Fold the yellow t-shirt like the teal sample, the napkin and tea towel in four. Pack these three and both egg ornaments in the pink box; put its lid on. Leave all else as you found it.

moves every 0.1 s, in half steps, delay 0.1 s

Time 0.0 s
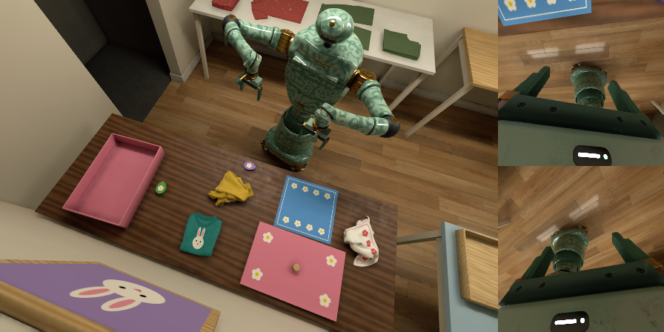C565 R511730472500600500421500562110e483676538 L586727393500600499422500562110e657684386

hold
R502496501 L502496501
R501488502e501492502 L502486501e503478505
R501476502e503482503 L501476502e503460509
R501466502e507470504 L501464504e505450512
R501458502e507464504 L501458502e505446512
R500452500e509460505 L500452500e504446514
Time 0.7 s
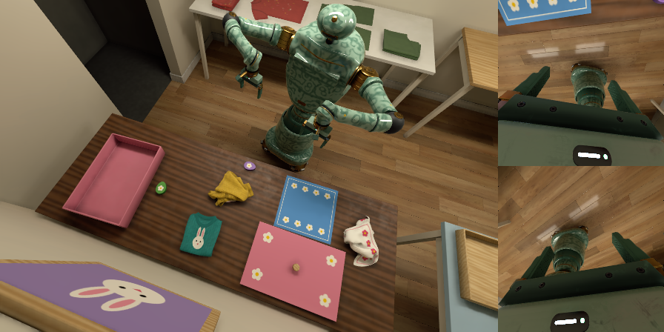C565 R511725472500600500421500562110e484672539 L586722393500600499422500562110e658676388

R502458501499500502500e507464504 L500458500499500502500e503454511
R502466501e505470504 L501466502e503462509
R502468501e505470504 L502468501e501464509
R500470500e505468504 L500470500e500464508
R499462502e507460504 L500462500e501456511
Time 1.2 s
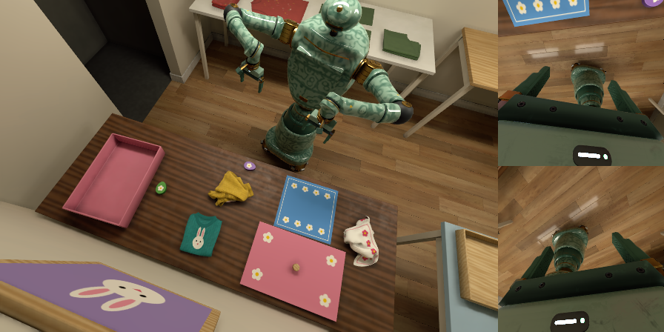C565 R511714472499600500421500562110e486663540 L586711393499600499422500562110e659664391

R501456502e508454507 L501456502e499450510
R502458501e507458504 L502458501e499454510
R500462500e506462502 L502462501e500458508
R500460500e507460504 L500460500e500454508
R500458500e507458504 L500458500e498456508
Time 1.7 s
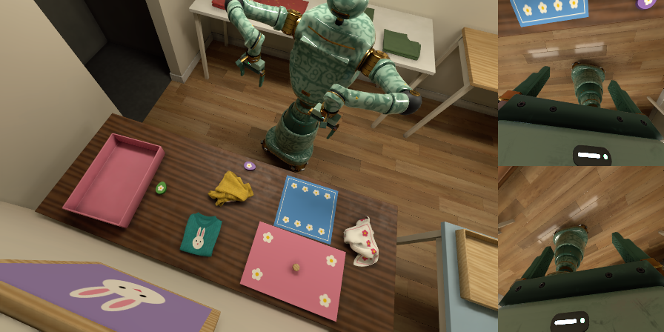C565 R511704472500600500421500562110e488652541 L586701393499600499422500562110e659652394

R500458500e508458502 L502458501e500456508
R500462500e506464502 L500462500e500460508
R500468500e503468503 L500468500e498464506
R500466500e505464504 L499466502e498460506
R502460501e505458504 L499460502e498456508
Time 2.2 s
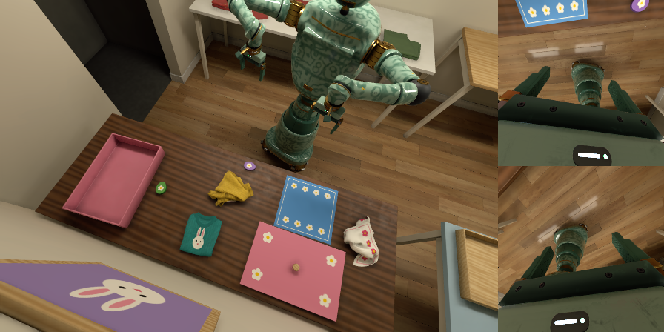C565 R511694472500600500421500562110e489642541 L586691393499600499422500562110e659641396

R501460502e506458502 L502460501e498456508
R499462502e506462502 L502462501e500460506
R500466500e504466501 L500466500e498462506
R500464500501500498500e504464501 L500464500e498462506
R500464500e504462501 L500464500e498460506
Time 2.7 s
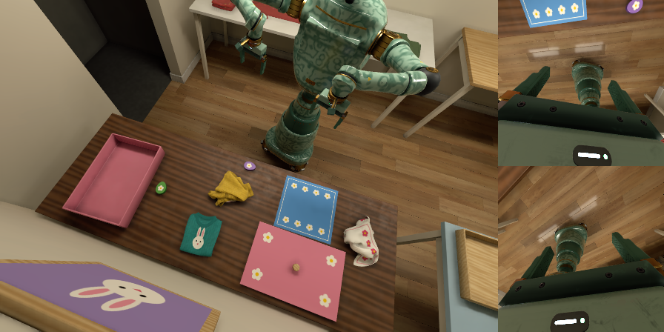C565 R511684472499600500421500562110e491631541 L586681393499600499422500562110e659630398

R502464501e504462501 L502464501e498460506
R502466501e504464501 L502466501e498462506
R500472500e502470501 L500472500500500500500e497468503
R500486500e500480500 L500486500e498476501
hold
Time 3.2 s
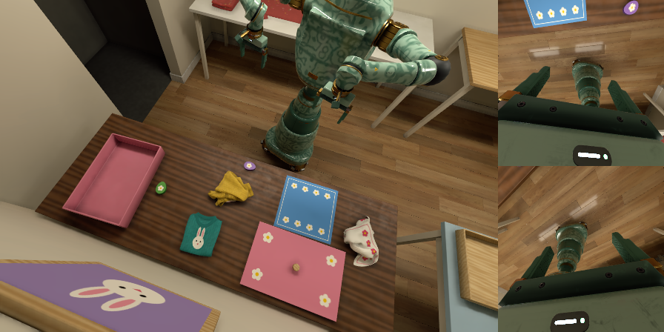C565 R511675472500600500421500562110e492622542 L586672393499600499422500562110e659620399

hold
hold
L500496500500500500500
hold
R490494491497500503500 L500494494498498501500
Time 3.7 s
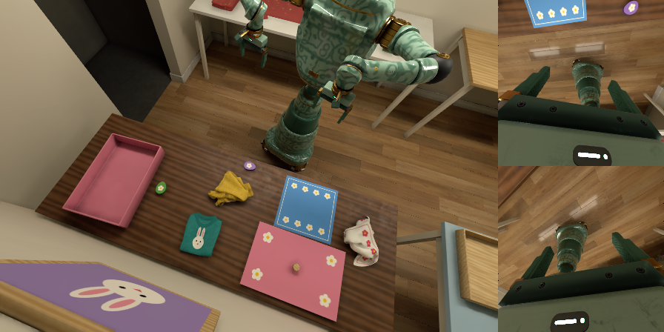C565 R511675471500600500421500562110e492621542 L586672392499600499422500562110e659619399

R469486463489500507500 L497486474490494505500
R450478439484500512500 L496478457484490510500
R444474429481500515500 L494476450482490511500
R443474428480500517500 L495476448482490511500
R442474430480500517500 L494474450482488511500
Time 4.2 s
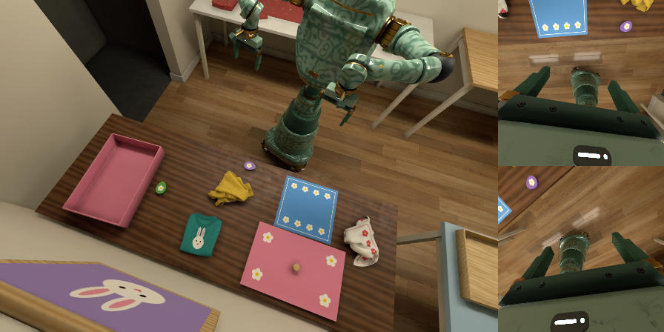C565 R502671461493599490421501562110e492619537 L585668385494599490418501558110e660618399

R440474429480500517500 L496474451482488511500
R441474427480500517500 L497474449482490511500
R443474428478500516500 L497476449482490511500
R443474428478500516500 L495474448479488513500
R451478441483500514500 L496478459483490509500
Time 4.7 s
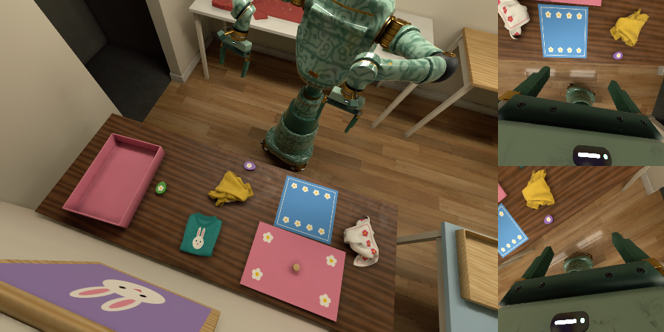C565 R486664442479594473421500562110e494619529 L584662371486595473413501549110e662618399

R473486467489500509500 L498486479490496505500
hold
hold
R501498502500500500500
hold
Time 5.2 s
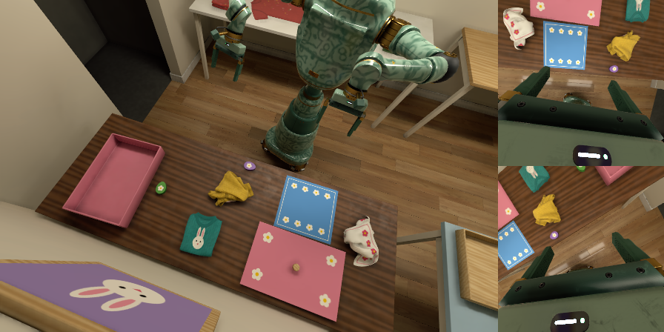C565 R480661434473590466422500562110e496619525 L583659365483592465411500545110e663618399

R500500500
B501499501
B503498501
B505497502
B506496503
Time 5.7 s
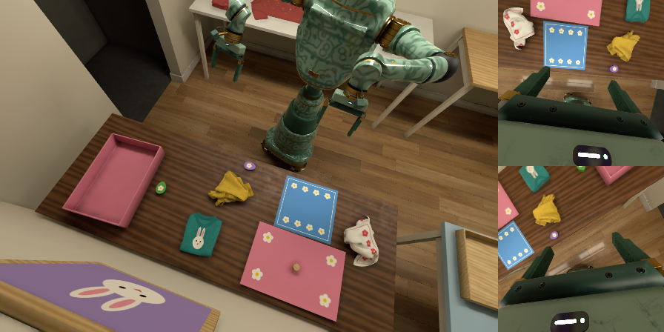C565 R479661433473590466421500562110e495619524 L583659365483592465411500545110e662618399

B508494504
B510493505
B511492505
B512491506
B514490507
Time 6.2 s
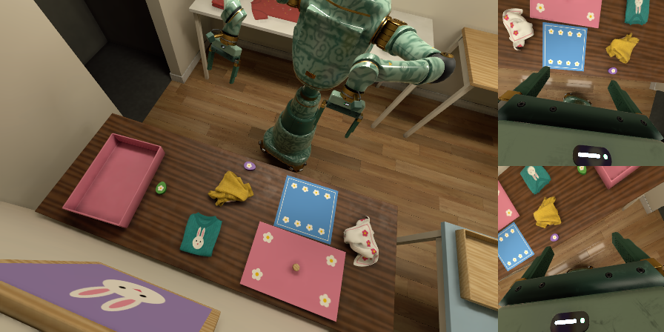C565 R475662430474590465420500561110e490619521 L580659363483592465410500544110e659618398

B516489508
B517488508
B519487509
B520486509
B521485510
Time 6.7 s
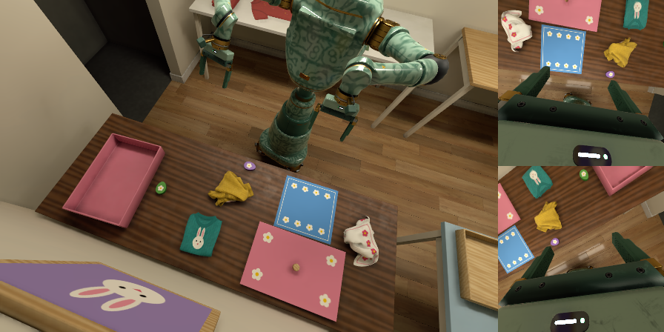C565 R468662422475590465419500558110e480619514 L574659359484592464409500541110e652618396

B522485510
B523484511
B524483512
B524482512
B525482512
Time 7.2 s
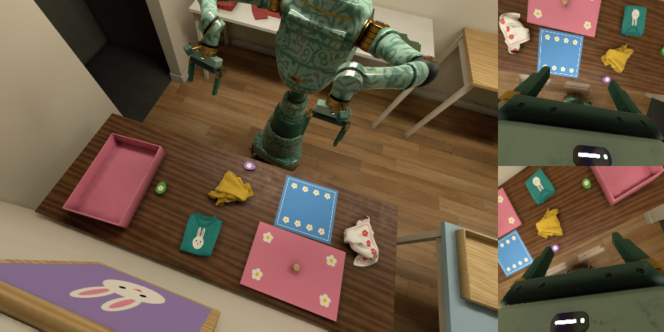C565 R458662412476590464416500555110e466619504 L567659353486592464407500537110e643618393

B526482512
B527482513
B528481513
B528481513
B528480513
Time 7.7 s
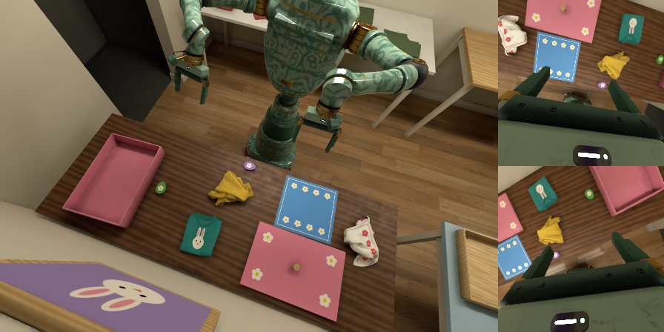C565 R448662401478590463414500551110e450619492 L559659346487592463406500533110e633618389

B528480514
B528480514
B528480513
B528481513
B528481513
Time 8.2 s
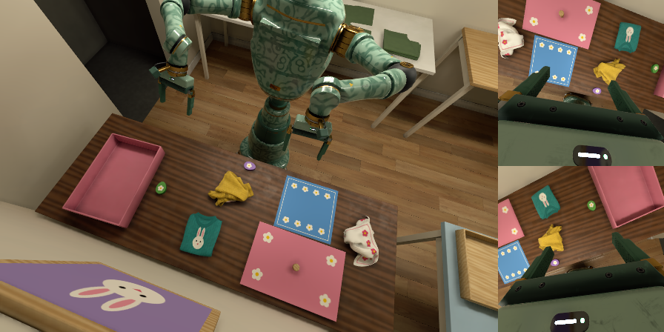C565 R435662385480590461412500547110e434619478 L549659337489592463404500528110e622618385

B527481513
B526481513
B526482513
B525483512
B524483511
